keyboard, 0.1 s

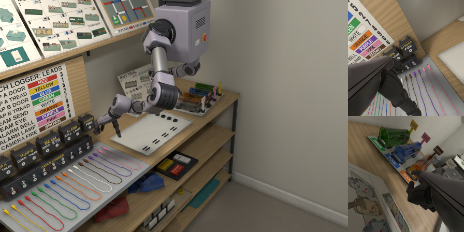R -64 1006 2135, -19 98 5, 95 20 -24, 0, tips 26 83 88, 30 143 96, 5 41 64, -11 38 59, -27 37 55. L -345 856 1380, 0 100 0, 90 0 -44, 96, tips 15 12 123, 26 -105 124, 5 -106 125, -16 -106 122, -40 -102 103. Base. Camera 1060, -1 49 87, 100 2 0

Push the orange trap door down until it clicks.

R> d7 f4 s3
